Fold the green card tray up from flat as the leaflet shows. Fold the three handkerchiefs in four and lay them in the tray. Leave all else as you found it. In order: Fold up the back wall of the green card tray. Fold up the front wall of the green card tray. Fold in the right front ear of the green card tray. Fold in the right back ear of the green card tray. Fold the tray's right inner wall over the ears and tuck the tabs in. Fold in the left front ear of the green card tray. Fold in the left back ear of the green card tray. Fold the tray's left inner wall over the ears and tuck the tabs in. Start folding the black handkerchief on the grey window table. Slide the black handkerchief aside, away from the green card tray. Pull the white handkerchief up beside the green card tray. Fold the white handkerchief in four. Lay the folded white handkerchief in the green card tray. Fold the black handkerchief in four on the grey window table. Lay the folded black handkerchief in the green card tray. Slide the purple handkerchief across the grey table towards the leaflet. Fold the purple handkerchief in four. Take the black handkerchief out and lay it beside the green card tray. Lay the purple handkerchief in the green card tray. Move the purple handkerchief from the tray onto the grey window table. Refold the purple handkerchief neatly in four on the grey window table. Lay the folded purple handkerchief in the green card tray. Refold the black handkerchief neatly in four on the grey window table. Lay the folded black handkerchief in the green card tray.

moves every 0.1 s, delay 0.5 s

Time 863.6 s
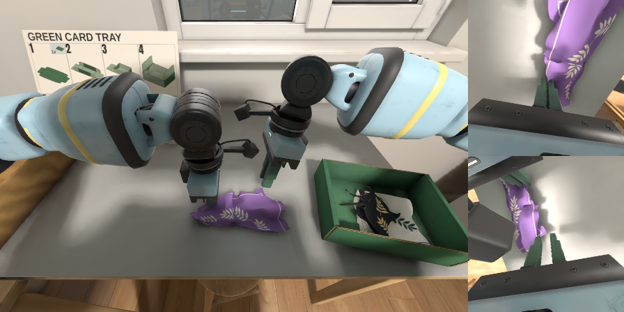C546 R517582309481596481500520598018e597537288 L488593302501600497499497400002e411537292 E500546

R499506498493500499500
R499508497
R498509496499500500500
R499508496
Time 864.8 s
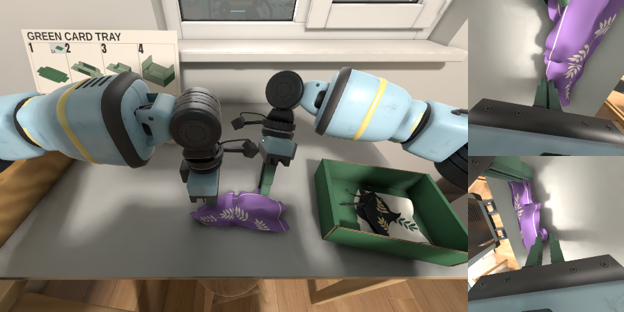C546 R516588306483585451500550587015e590544291 L488593302501600497499497400002e410537292 E500546

R499500500500500500495
hold
hold
hold
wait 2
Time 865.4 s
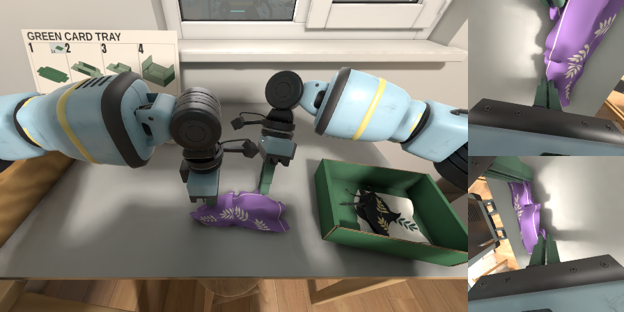C546 R516588306483585451500550587005e590544291 L488593302501600497499497400002e410537292 E500546

R501500502501500499500 L499502500
R502500503503500499500 L499500501501500501500
R504500503505499498500e503492499 L498497502
R505499503507499498500 L498494502501500500500
R506500503507499497500 L497493502
R506500503507499497500 L496495503
R507500503507499497500 L494497504
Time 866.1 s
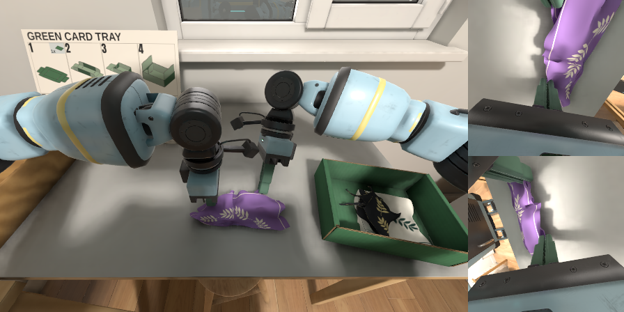C546 R516588307483586451500550587002e589544291 L487593302500600496499496400002e410537292 E500546

R507500503506499497500 L493498504
R508500503506499497500 L492499504
R508500503506499497500 L492500504
R508500503506499497500 L492500504
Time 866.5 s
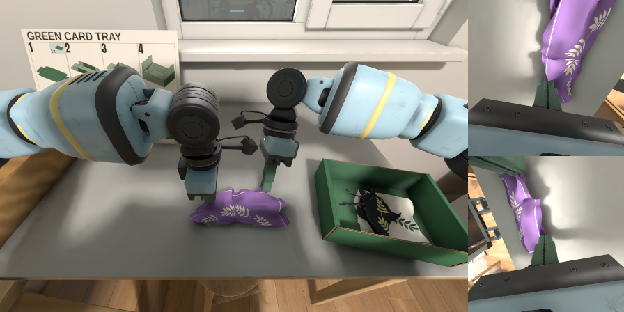C546 R518588308486590458501542591002e591540290 L487591303500600498499498400002e410535292 E500546

R507501502507498496500 L492499505
R507500502507499496500 L492499505
R507500502506499497500 L493499504
R506500502505499498500 L494500503
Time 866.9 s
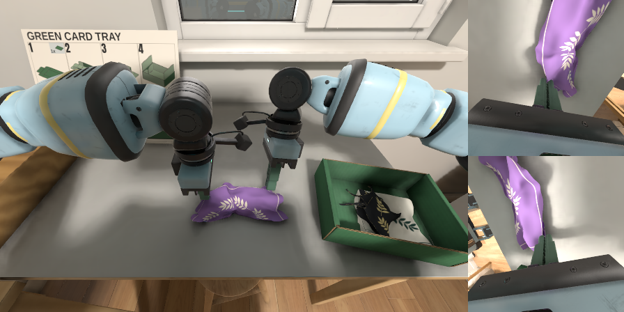C546 R521588309491594467501534594002e593538289 L484590304500600498499498400002e407535291 E500546

R505500502504499498500 L495500502
hold
hold
hold
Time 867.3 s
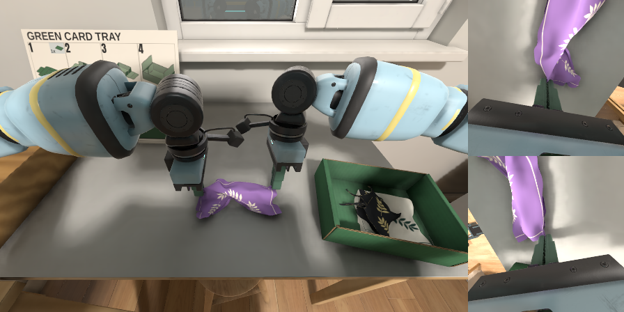C546 R525588310497597477501523597002e595536289 L480589306500600498499498400002e405535290 E500546

hold
R499501499502500500500 L500501500
R498502499503500500500 L500502501
R498503499505500500500e501495499 L500503500
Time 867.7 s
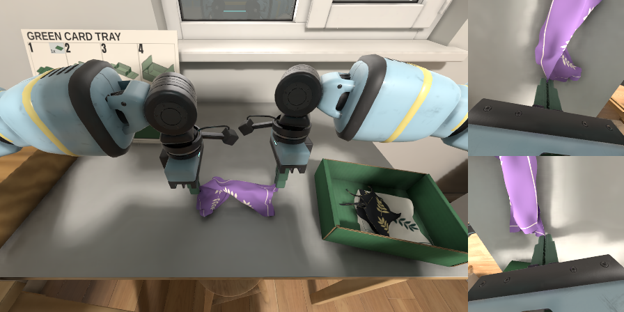C546 R527588311500598483500517598002e596535288 L478589307500600498499498400002e403536289 E500546

R497503498507500500500 L500504500
R497503498508500500500 L500504500
R497504497508500501500 L500504500
R498503498506500500500 L500504500
R498502499504500500500
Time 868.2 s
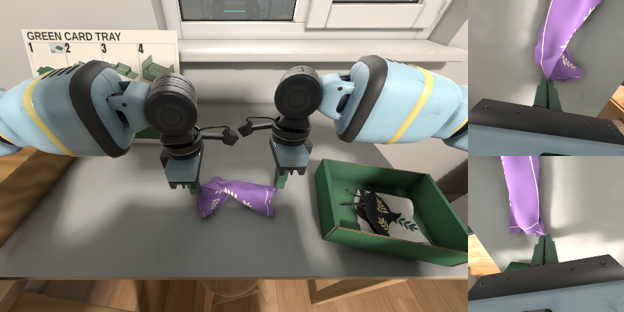C546 R526588310500599484500516599002e597535288 L478590307500600498499498400002e403536289 E500546

R499502499502500500500
R500501500501500500500
hold
hold
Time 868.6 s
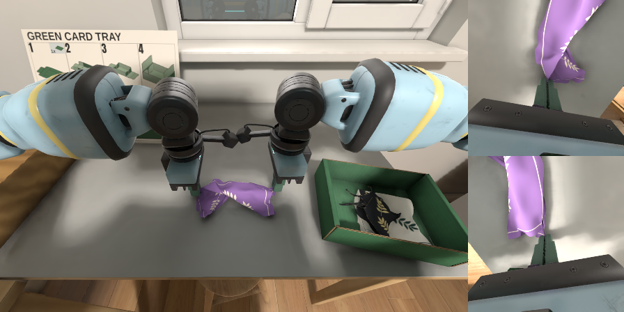C546 R525590310500600496500504600002e598534287 L478591307500600498499498400002e403537289 E500546

R500501502500500500511 L500500502500500500510
R500501503500500500513 L500500504500500500512
R500500503
R500499502 L500500502
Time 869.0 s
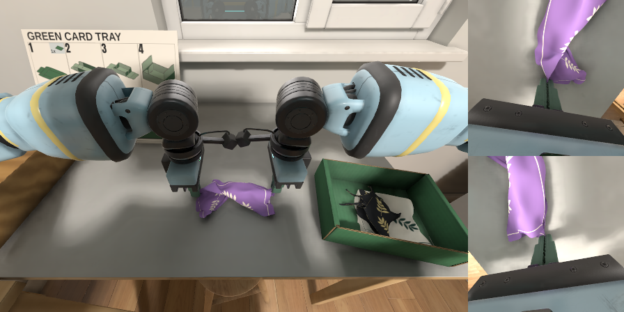C546 R525591309500600500500500600002e598533287 L478592307500600498499498400002e403537289 E500546

R502496501 L498497501
R505492501 L495491501
R506484501 L494483501
R505479500 L495478500500500500503e496487497
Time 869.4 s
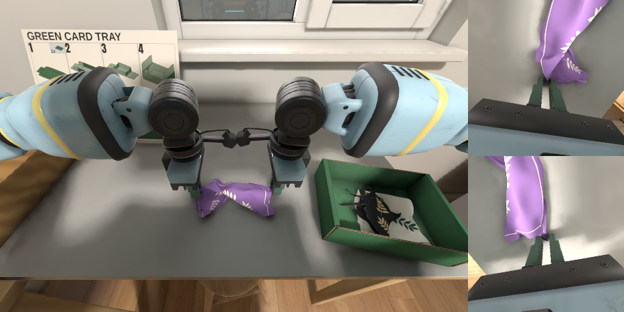C546 R525591310500600500500500600015e598534287 L478592308500600498499498400014e403537289 E500546

R503485500 L497485500e496488497
Le499495499
hold
L500501500
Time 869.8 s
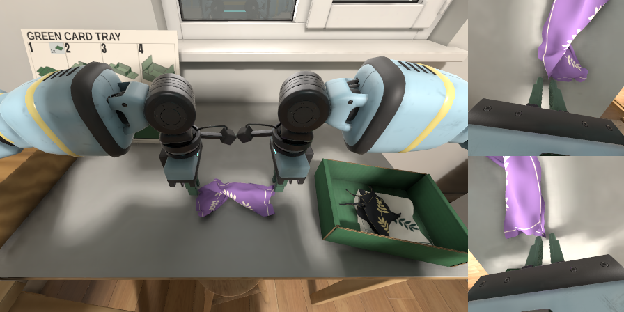C546 R526588311500600500500500600015e599533287 L477589309500600498499498400014e403536289 E500546

hold
hold
hold
R500500497500499500509 L500500497500499500506
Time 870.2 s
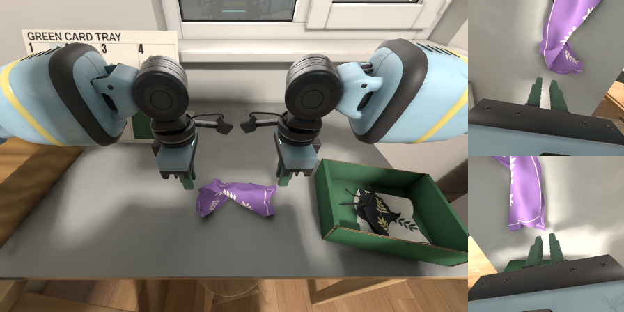C546 R527583311500600500500500600015e600530286 L476584309500600498499498400017e401532288 E500546

R499499493500498500523 L501499494500498500519
R499498489499498500500 L502498490500496500500
R498498486499497500515 L503498487500496500513
R498498485499496500500 L503498486500495500500
R498498485499496500508e500495499 L503498486499495500507
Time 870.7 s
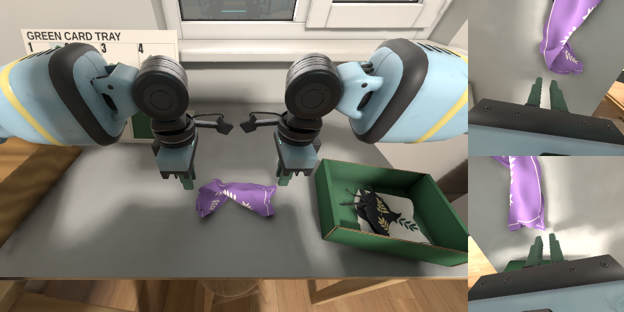C546 R527583310500600500500500600016e600530286 L476584309500600498499498400018e401532288 E500546

R499498487 L502498489499496500500
R499499491500498500500 L501499492
R499499496 L501499496500499500500
hold
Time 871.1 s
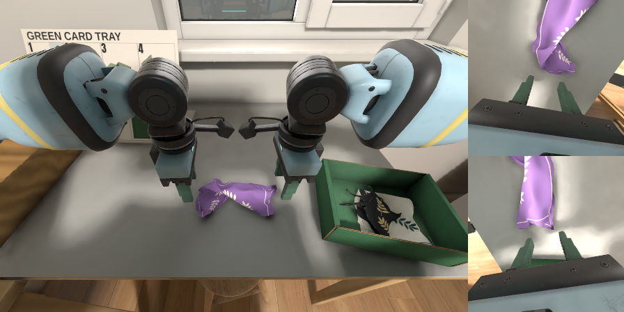C546 R526582305500600499496501600052e600530285 L477584304500600498505498400049e401532288 E500546

hold
hold
R500503500500500500512 L500501500
R499505501500501500529 L500502500
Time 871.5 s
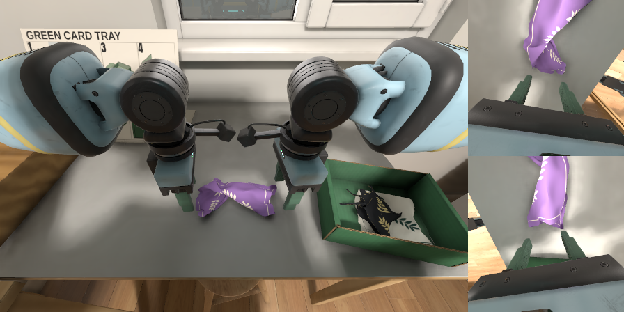C546 R526581301500600499492501600059e601528285 L477583300500600498510498400056e401531288 E500546

R499507502500502500500 L501503500500499500500
R499509502500502500500 L501503500
R499510501 L501503500500499500500
R500510500500500500497 L501503500500499500500
R500508499 L501503500500499500500
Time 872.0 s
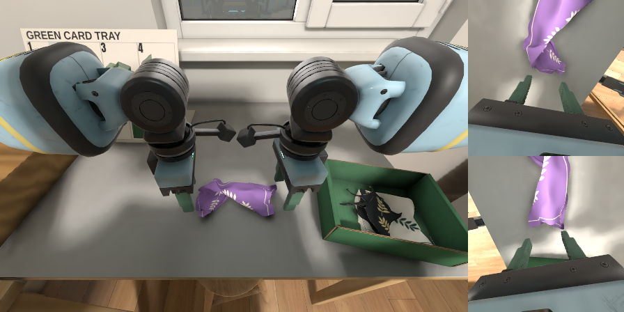C546 R526581301500600499492501600060e601528285 L477582300500600497510497401056e401531288 E500546

R500506498500500500491 L501503500500499500500
R500502497 L501503499500499500500
R500498497 L501503499500499500500
R499495498 L501503500500499500500
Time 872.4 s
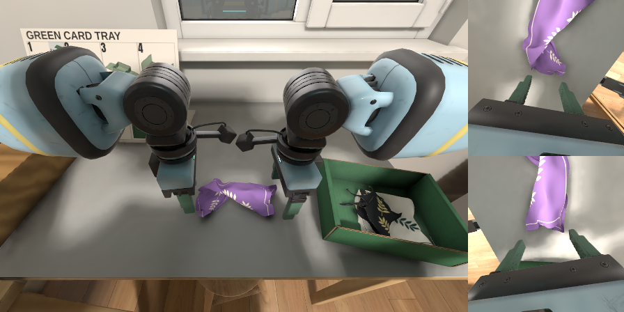C546 R525585301500600499494502600088e600530285 L478584300500600497511497401056e401532288 E500546

R498494499500500500492 L501503500500499500497
R496494501500503500500 L501503500500499500500
R495495502500507500493 L501503500500499500500
R495497501500508500500 L501502500
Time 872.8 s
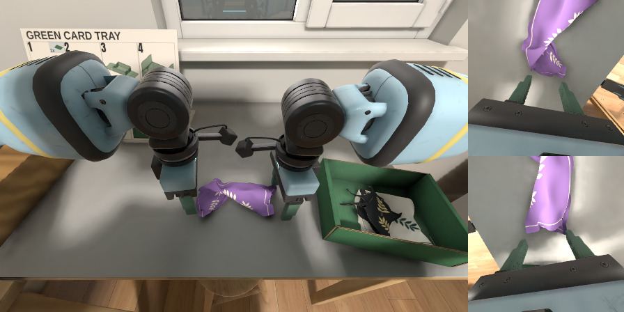C546 R525588300500600498494502600076e600532285 L478585300500600497513497401056e402533288 E500546

R495499500500507500500
L500501500
hold
hold
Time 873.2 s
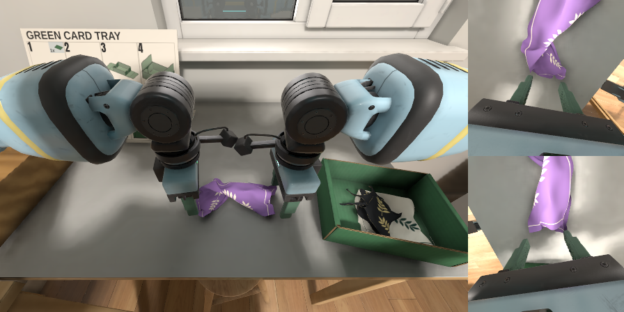C546 R524586300500600499496501600068e600531286 L479586299500600497514497401053e402533289 E500546

hold
R500500503500500500496
R500500505500500500488 L500501500
R500500508500499500500 L500503500
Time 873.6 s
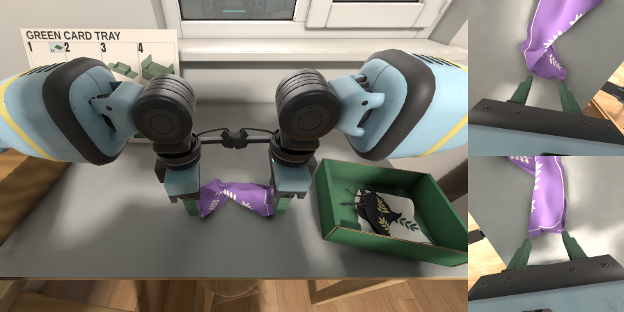C546 R522585300500600498505501600061e598530286 L479587299500600497515497401053e402534289 E500546

R500500510500498500492 L500504500500499500500
R500500511e497499501 L500504500
R500501511500499500492e496497501 L500503499
R500501510500498500500 L500503499
R500501510500498500493 L500504500
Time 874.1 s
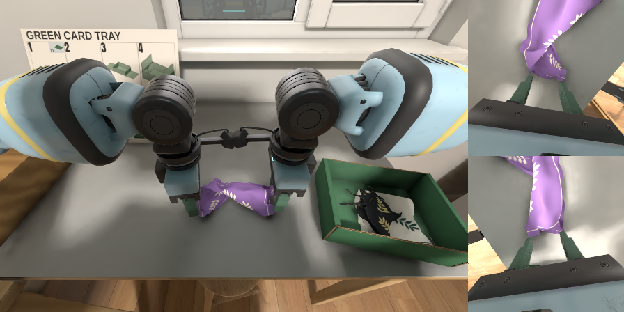C546 R522585301500600499505501600054e598530287 L479587299500600497515497401053e402534289 E500546

R500502509 L500504501
R500504507500499500500 L500504500
R500506505 L500503500
R500508503 L500503500
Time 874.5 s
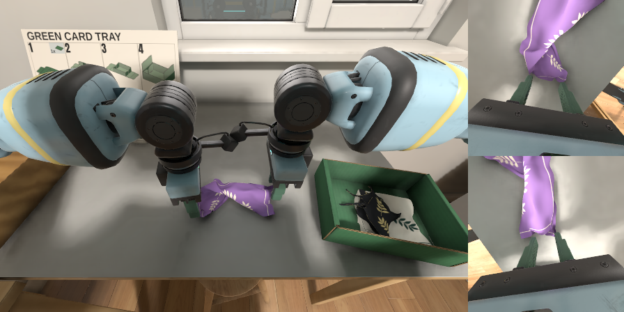C546 R522585306500600498503502600033e597530287 L479589299500600498516498401053e402535289 E500546

R500509501 L500503500
R500509499 L500503500
R500508499 L500503500
R500507500
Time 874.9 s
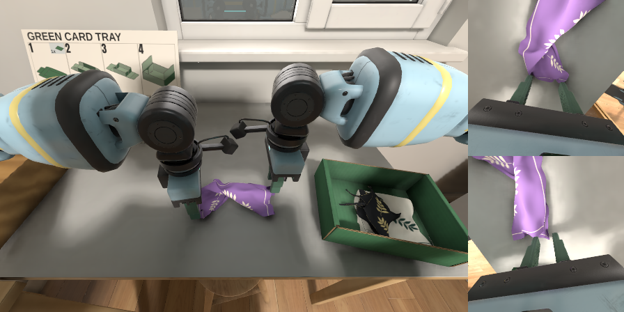C546 R523586310500600498501502600026e596531288 L479591299500600497516497401053e402536289 E500546

hold
L500502500
hold
hold
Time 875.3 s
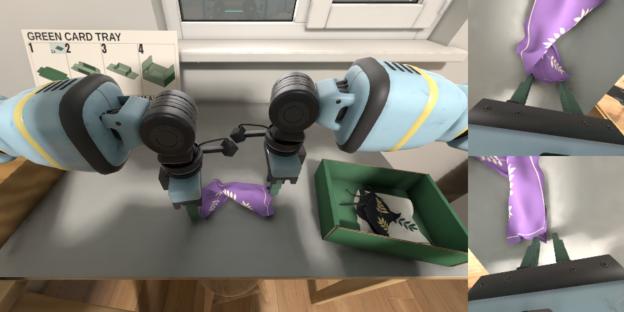C546 R522590311500600498500502600026e596533288 L479592299500600497516497401053e402537289 E500546

hold
R500501500
R500502500
R500503500 L500503500
R500503500
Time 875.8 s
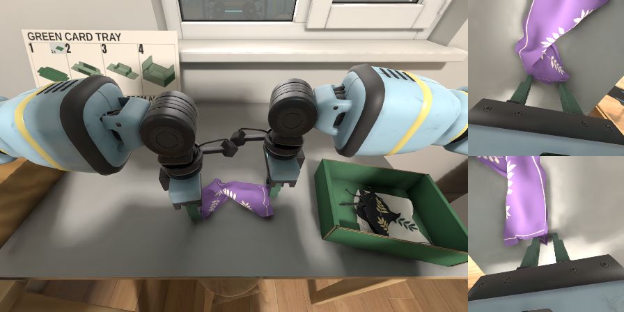C546 R522592310500600498501502600026e596534288 L479593300501600498516498401053e402537289 E500546

R500504500
R500503500499500500495
hold
R500503499500500499494
R500503499
R500503498500500500496
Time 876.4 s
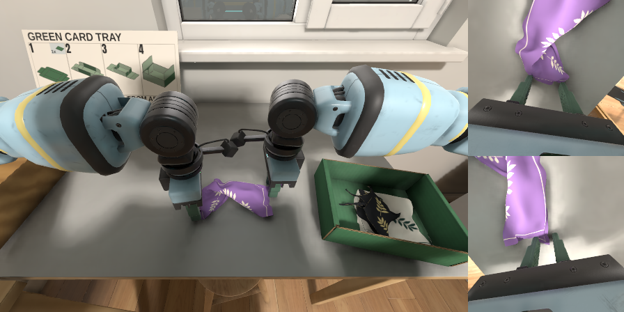C546 R522592311500600498501502600026e596535288 L479593300501600498516498401053e402537289 E500546

hold
R501503498500500500497
hold
R500503498500500500497
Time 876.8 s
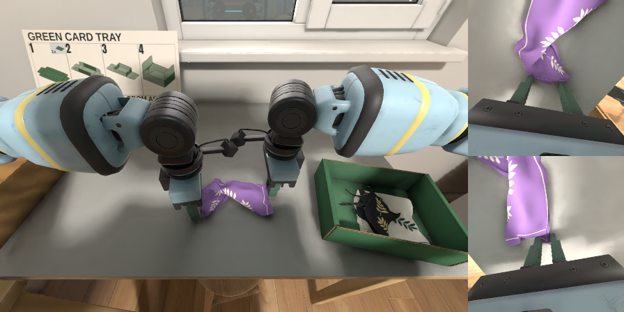C546 R522592310500600497500503600018e596535288 L479593300501600498516498401053e402537289 E500546

R500503498
R500503498500500499497
R500503497
hold
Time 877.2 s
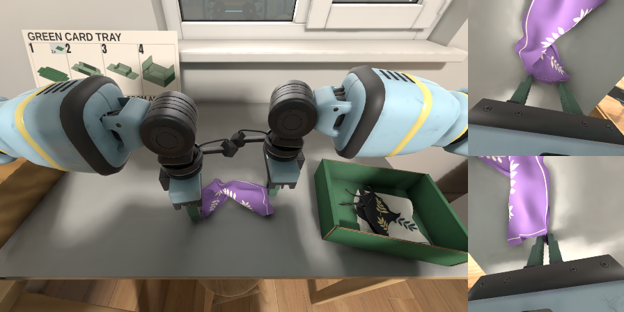C546 R522592310500600498500502600011e596535288 L479593300501600498516498401053e402537289 E500546

R501503497
R501503497
hold
hold
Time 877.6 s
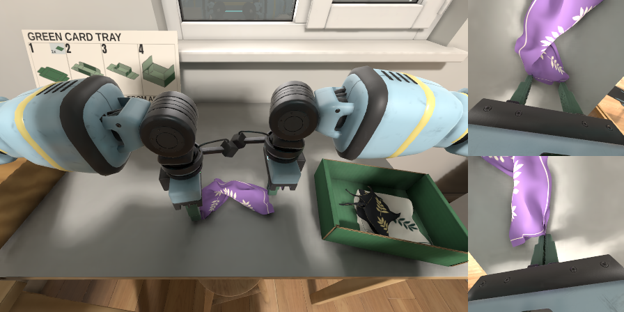C546 R522592309500600498500502600002e596535288 L479593300501600498516498401053e402537289 E500546

hold
R500500500
R501497500
R503497501
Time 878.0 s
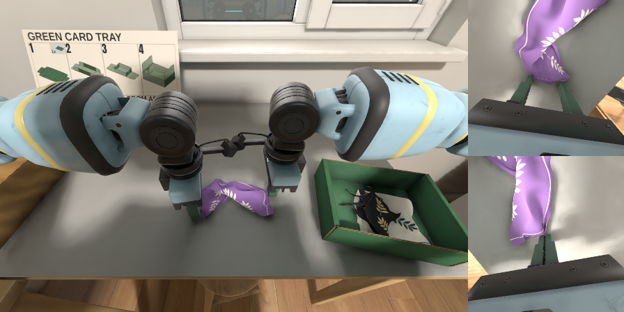C546 R522592308500600498500502600002e596535288 L479593300501600498516498401053e402537289 E500546

R505499502
R505500503
R505500504500500500510
R504500505
R502500506500500500512
R500500505
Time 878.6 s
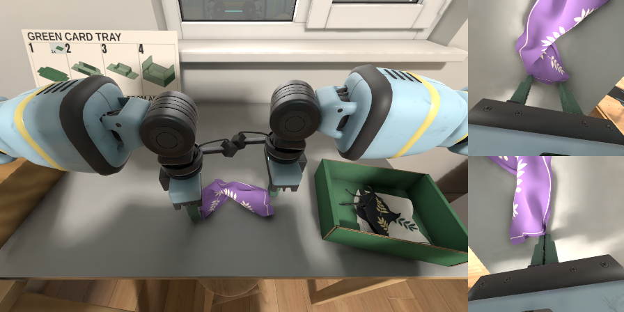C546 R523591308501600498500502600002e597534288 L479593300501600498516498401052e402537289 E500546

hold
R500496501
R500491501500500500504
R501485501
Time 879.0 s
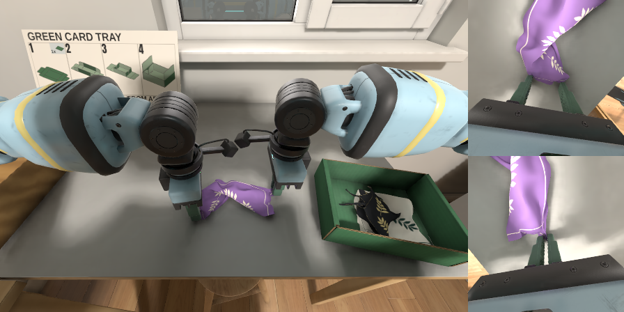C546 R525591309501600498500502600012e598535287 L479593300501600498516498401052e402537289 E500546

R501483502
R501489502
hold
hold
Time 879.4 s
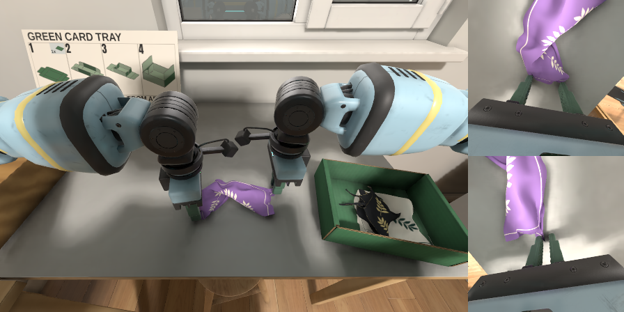C546 R525591310501600498500502600014e598534287 L479593300501600498516498401052e402537289 E500546

R500500500
R500500499500501500507
R500500496500502500500
R499500492500503500514
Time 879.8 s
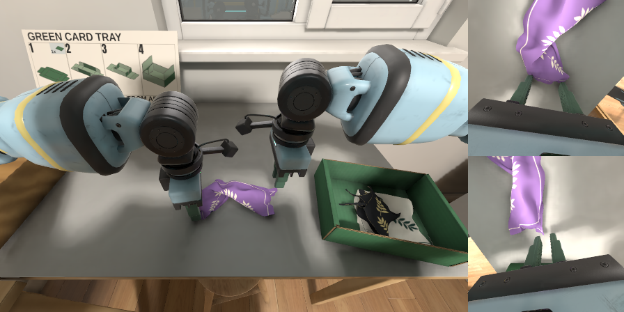C546 R525585311501600498500502600018e598532287 L479593300501600498516498401052e402537289 E500546

R498500488500505500500
R497500485500506500514
R498500484500506501500e502495498
R498500485500506501507
R498500489500505500500
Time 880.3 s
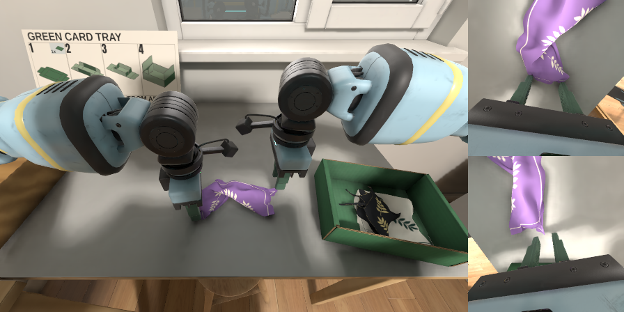C546 R525585310501600498501502600025e598532287 L479593300501600498516498401052e402537289 E500546

R499500493500503500500
hold
R500501499
hold
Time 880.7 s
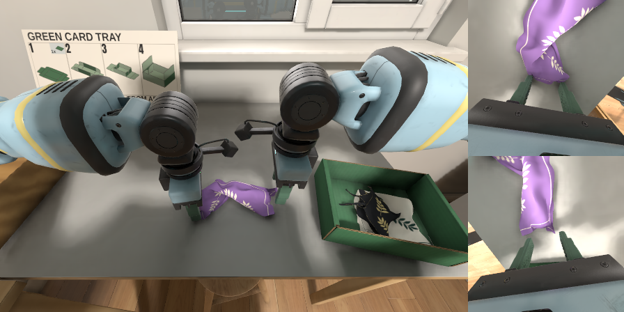C546 R524584304500600498510502600052e599531286 L479593300501600498516498401052e402537289 E500546

hold
R499502501500497500500
R498504501500494500500
R497507501500492500500
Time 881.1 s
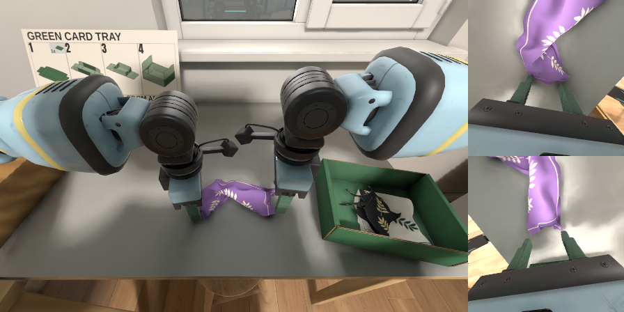C546 R524584300500600499515501599059e599530286 L479593300501600498516498401053e402537289 E500546

R498510501500491500500
R498512500500494500500
R499512500
R499510500
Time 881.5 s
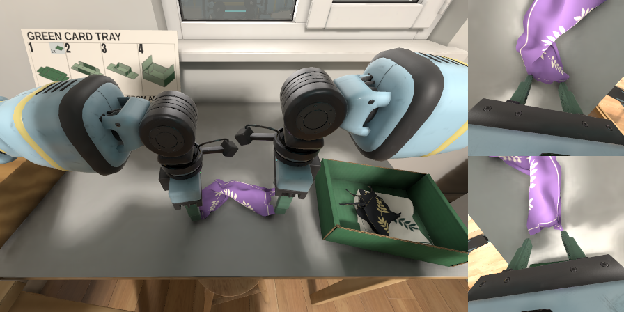C546 R524585300500600498513502599059e599530286 L479593300501600498516498401052e402537289 E500546

R500507501
R500504500
hold
hold
